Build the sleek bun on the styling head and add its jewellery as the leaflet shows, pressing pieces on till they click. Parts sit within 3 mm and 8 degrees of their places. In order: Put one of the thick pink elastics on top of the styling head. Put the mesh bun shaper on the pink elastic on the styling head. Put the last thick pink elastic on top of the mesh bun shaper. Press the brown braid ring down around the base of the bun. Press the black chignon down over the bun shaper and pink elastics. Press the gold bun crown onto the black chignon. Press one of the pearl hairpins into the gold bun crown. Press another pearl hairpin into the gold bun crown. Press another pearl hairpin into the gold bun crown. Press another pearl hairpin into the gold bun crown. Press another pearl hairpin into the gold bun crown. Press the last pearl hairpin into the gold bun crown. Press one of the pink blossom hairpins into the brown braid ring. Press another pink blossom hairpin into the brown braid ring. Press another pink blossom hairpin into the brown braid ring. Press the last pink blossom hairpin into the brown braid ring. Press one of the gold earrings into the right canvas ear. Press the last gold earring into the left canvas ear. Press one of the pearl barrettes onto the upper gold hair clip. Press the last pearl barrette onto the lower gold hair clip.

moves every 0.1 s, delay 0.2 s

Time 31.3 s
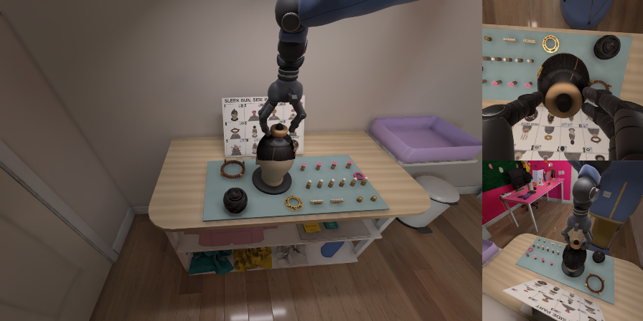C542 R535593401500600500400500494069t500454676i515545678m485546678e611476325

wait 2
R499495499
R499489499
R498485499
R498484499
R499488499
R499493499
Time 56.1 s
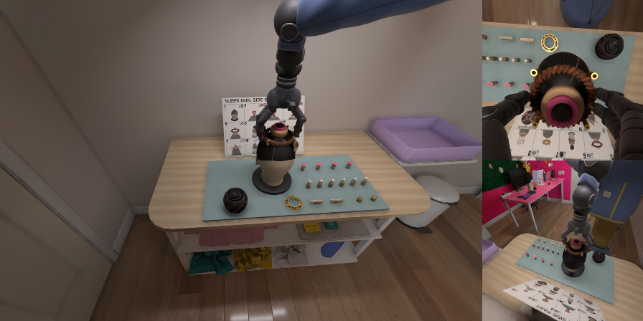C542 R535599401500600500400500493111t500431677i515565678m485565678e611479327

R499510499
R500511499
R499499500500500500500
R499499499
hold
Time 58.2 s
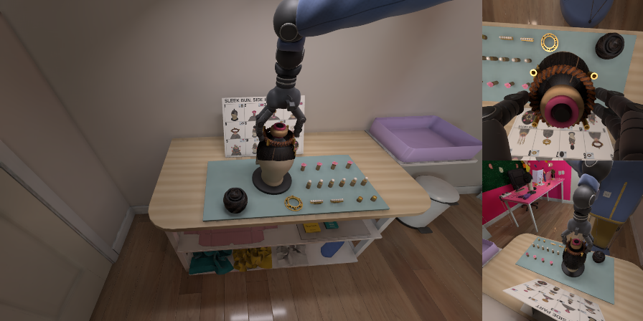C542 R535599401501600500400501494113t500430676i515565678m485565678e611479327

Rt500497500i500503500m500503500
Rt500495500i500506500m500506500
Rt500498500
Rt500501500i500503500m500503500
Rt500502500
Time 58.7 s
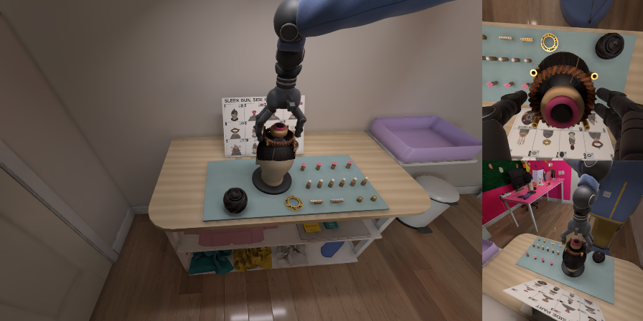C542 R535599401500600500400500494124t500424676i515571678m485571678e611479327

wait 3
R499495499
R499490499
R499486499
R499484499
R499488499
R499494499
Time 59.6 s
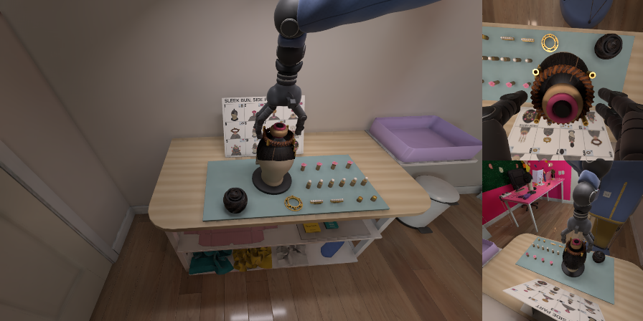C542 R535596401500600500400500493124t500426676i515572678m485572678e611478326

hold
hold
R497489497t500505500i500494500m500496500
R494479494
R488475486m500495500e496487492
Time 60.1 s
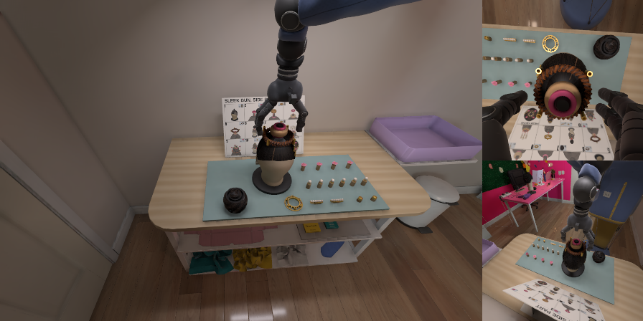C542 R535593401500600500400500494124t500426676i515572678m485572678e611477325

R482479478t500499500i500499500m500499500e495488493
R475488471t500505501i500494501m500495501e496493496
R470498466t500501500i500499500m500499500e496498500
R468512464499500500500t500505501i500496501m500495501e495505506
R466522465t500499500i500502500m500501500e494511512
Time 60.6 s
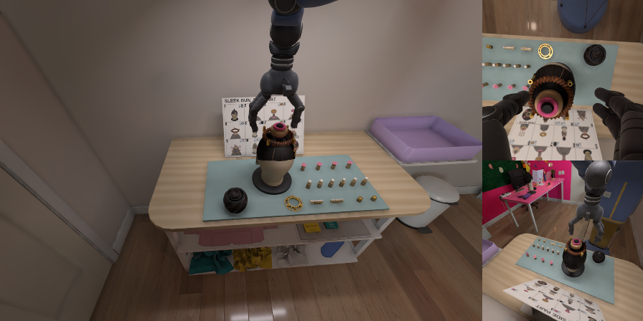C542 R525584389501600501400501494110t500432677i515564678m485566679e609470322

R467533469e492517518
R469539474m500502499e490520521
R471545477e487525524
R471546481e484528526
R472547484e484529526
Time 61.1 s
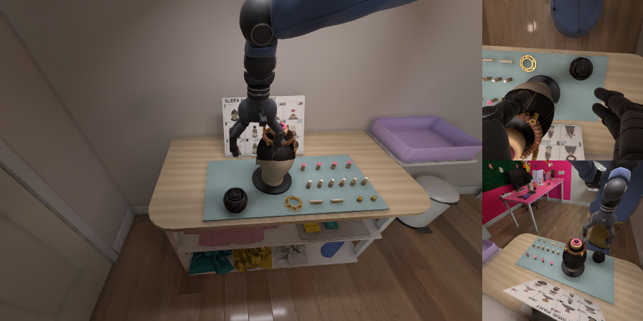C542 R510599375501600500400501494112t500432677i515566678m485566678e604476328

R473547485e482531526
R477548486500500501500e483532524
R480546489e485531521
R485541492e487529518
R490535494e491526515
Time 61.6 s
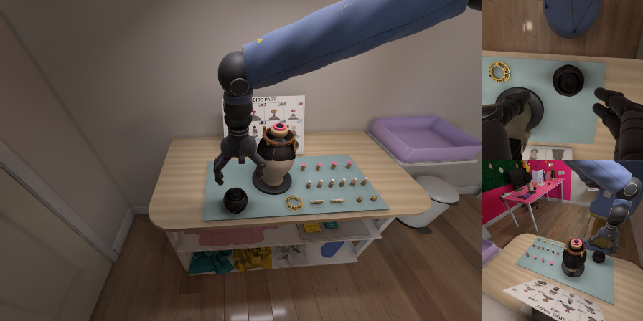C542 R497627367500600499400500494112t500432677i515566678m485567678e592493343

R495528496e495522511
R498522498e498517508
R499512499
hold
hold
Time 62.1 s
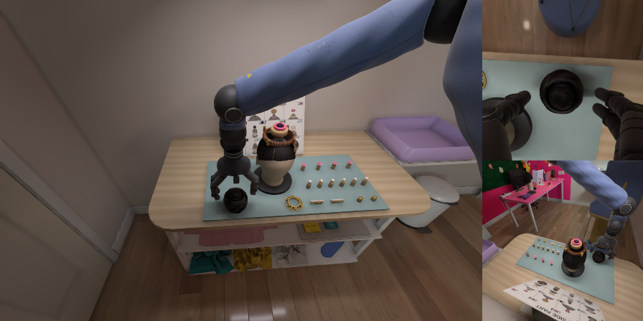C542 R494641365500600499400500494112t500432677i515566678m485567678e588502348

hold
R500504499
R500511498
R501515498
R501516499
R500514499
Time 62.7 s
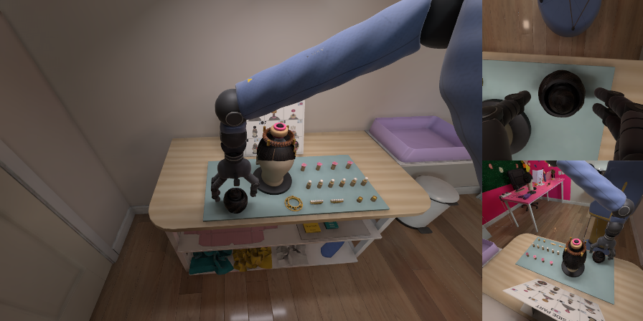C542 R494644365500600500400500494112t500432677i515566678m485567678e588504349

R499510499
R499504499
R499501499
hold
hold
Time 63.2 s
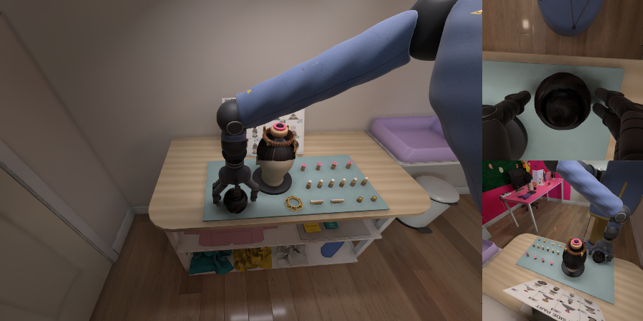C542 R495650365500600500400500494112t500432677i515566678m485567678e588509351

Rt500506500i500497500m500496500
Ri500496500m500495500
Ri500496500m500495500
Ri500496500m500495500
Ri500496500m500495500
Rt500502500i500495500m500495500
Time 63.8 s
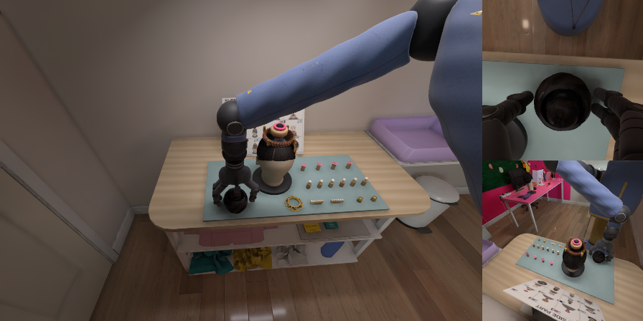C542 R495650365500600500400500494103t500437677i515563678m485562678e588509351

Rt500503500i500495500m500495500
Rt500504500i500495500m500495500
Ri500495500m500495500
Rt500503500i500495500m500495500
Rt500503500i500495500m500495500
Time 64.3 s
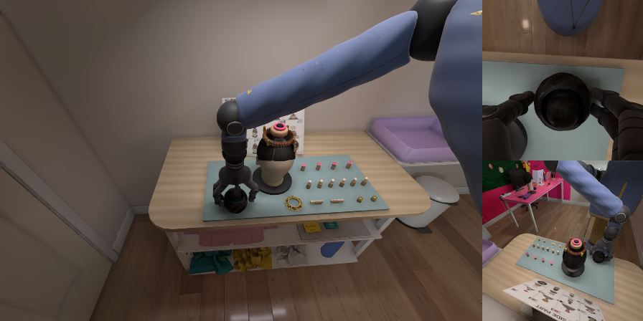C542 R495650365500600500400500494094t500440677i515556678m485556678e588509351

Rt500499500i500495500m500500501
Rt500510500i500493500m500492500
Rt500523498i500484498m500483498
Rt500533495i500477496m500476496
Ri500477497
Rt500533494i500475496m500475496
hold
Rt500532495
R499497499
R499488500
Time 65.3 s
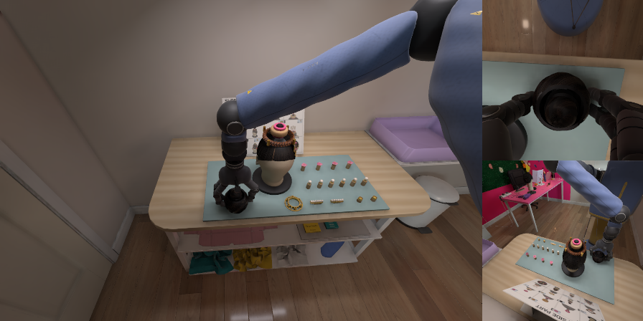C542 R495650365500600500400500494085t500444676i515551678m485551678e588509351

R499477501e503484493
R501465504e505476489
R502458506e507473487
R504452512e510471485
R506450516e510472484
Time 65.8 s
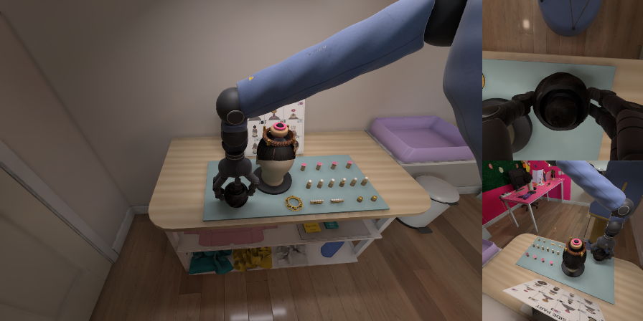C542 R495640366500600500400500494085t500444676i515551678m485551678e589503348

R508449519e510472483
R508449518e508473483
R509449517e508474482
R510450516500499499500e507475482
R512450516e507475481
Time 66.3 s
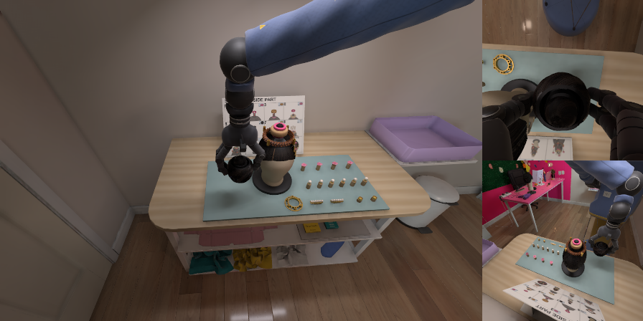C542 R499614375499600500400499494085t500444676i515551678m485551678e594487339

R514450515e507475481
R517450514e508476480
R520452513e509477479
R524455514e510480480
R529457516e510482481
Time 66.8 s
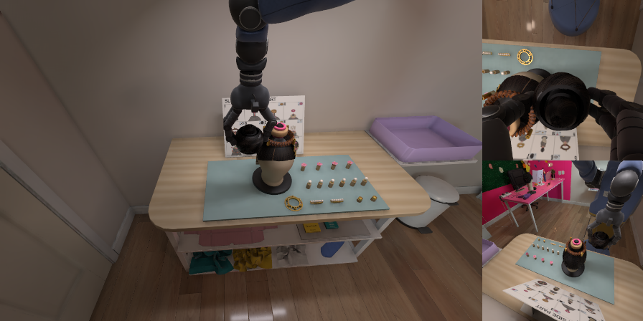C542 R507588383500600500400500493085t500444676i515551678m485551678e599473328

R531464518e509486483
R534472521e508490486
R533483522e507495492
R530492522e506499497
R523503518
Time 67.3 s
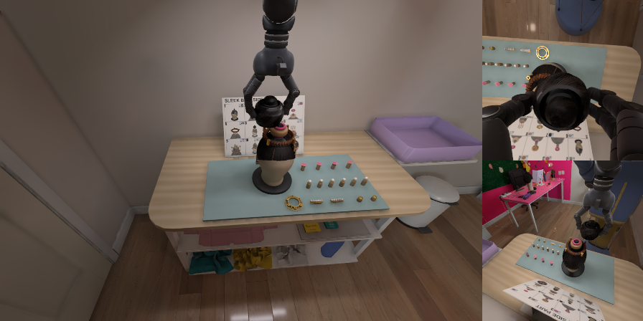C542 R524569393499600500400499493085t500444676i515551678m485551678e604464318

R517510514
R510515508
R504515503
R500510500
R499503499
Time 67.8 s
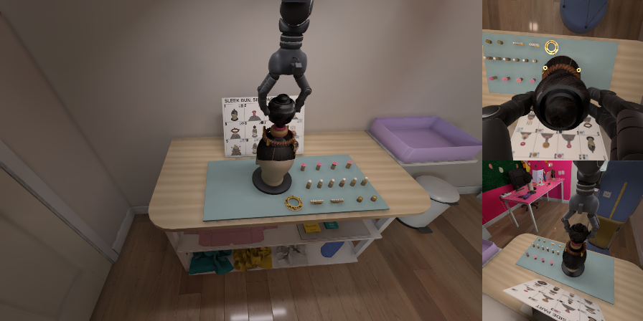C542 R534574401500600500400500493085t500444676i515551678m485551678e607466319

hold
hold
R499503499
R499508499
R499512499
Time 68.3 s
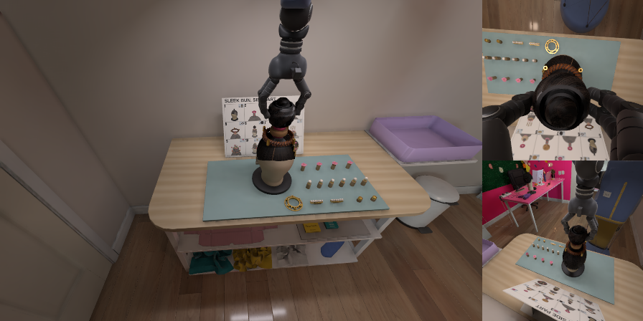C542 R534576401500600500400500493085t500444676i515551678m485551678e608468320

R499513499
R498513498
R498513498e503508505
R498512499e502507505
R499511499e503507504
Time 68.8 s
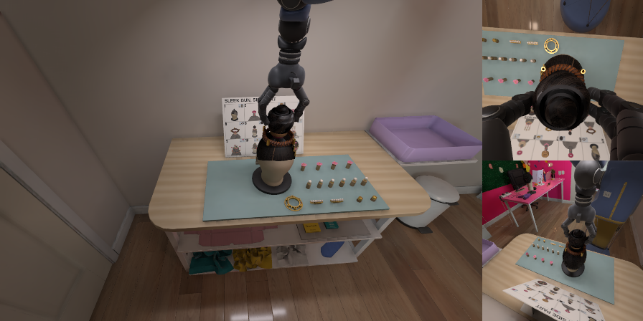C542 R534583400500600500400500493085t500444676i515551678m485551678e609471322

R499509499e503507504
R499507499e502507504
Re502505503
R498500499
hold
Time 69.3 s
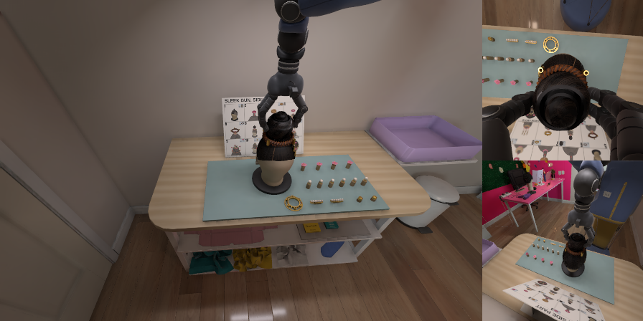C542 R535588401500600500400500493085t500444676i515551678m485551678e610474324

hold
R499499499500501500500
R499501500
R499502500
R499502499
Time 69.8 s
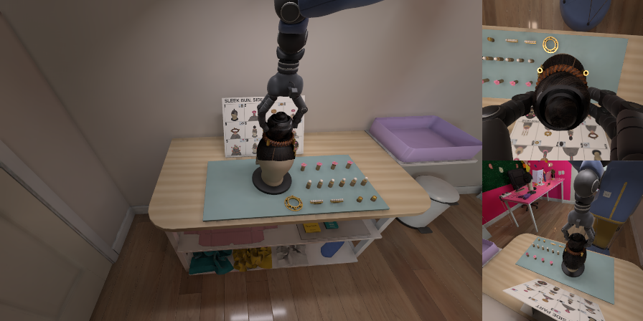C542 R535589401500600500400500494085t500444676i515551678m485551678e610474324

R499502499
R499503499
R499504500
R499506500500500500500
R499507499
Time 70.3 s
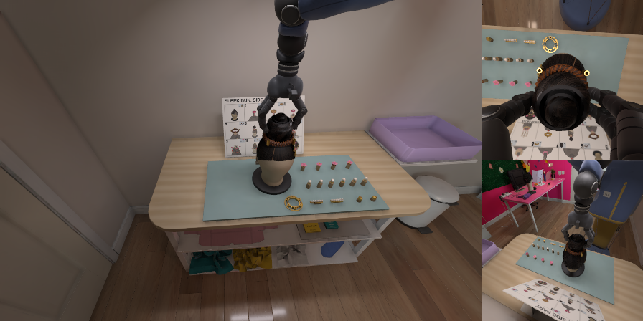C542 R535590401500600500400500494085t500444676i515551678m485551678e611475325

R499508499
R499510500500500500500
R499511500
R499499500
hold
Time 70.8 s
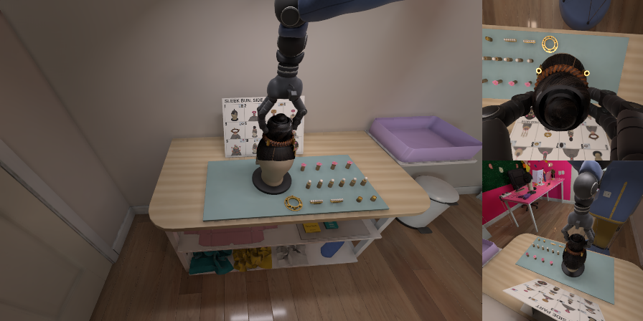C541 R535590401500600500400500494085t500443676i515551678m485550678e611476326

hold
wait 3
R499499499
hold
hold
hold
